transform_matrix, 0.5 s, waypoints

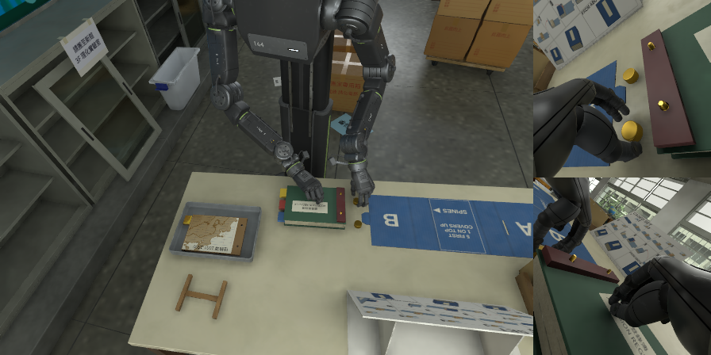R 328 229 832, 23 45 -86, 39 77 50, 0, tips 13 36 103, 20 43 105, 5 41 105, -8 35 51, -18 34 46. L 250 342 803, 0 0 -100, -71 -70 0, 36, tips 13 -15 105, 20 -64 105, 5 -63 105, -8 -34 55, -18 -33 50. Base. Camera 942 424 1720, -55 -35 -76, -45 89 -8
right matrix: -0.891 0.394 0.226 0.328 0.454 0.769 0.449 0.229 0.003 0.503 -0.864 0.832; gripper: 0.000; thumb: 0.013 0.036 0.103; index: 0.020 0.043 0.105; middle: 0.005 0.041 0.105; ring: -0.008 0.035 0.051; little: -0.018 0.034 0.046
left matrix: 0.699 -0.715 0.002 0.250 -0.715 -0.699 -0.004 0.342 0.004 0.001 -1.000 0.803; gripper: 0.036; thumb: 0.013 -0.015 0.105; index: 0.020 -0.064 0.105; middle: 0.005 -0.063 0.105; ring: -0.008 -0.034 0.055; little: -0.018 -0.033 0.050
base: 0.000 0.000 0.000

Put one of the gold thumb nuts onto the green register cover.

right matrix: -0.891 0.394 0.227 0.328 0.455 0.769 0.449 0.228 0.002 0.503 -0.864 0.817; thumb: 0.014 0.044 0.100; index: 0.019 0.038 0.103; middle: 0.005 0.034 0.102; ring: -0.008 0.035 0.050; little: -0.018 0.034 0.045
left matrix: 0.699 -0.715 0.002 0.249 -0.715 -0.699 -0.004 0.342 0.004 0.001 -1.000 0.794; gripper: 0.035; thumb: 0.013 -0.016 0.105; ring: -0.009 -0.034 0.055; little: -0.018 -0.033 0.049
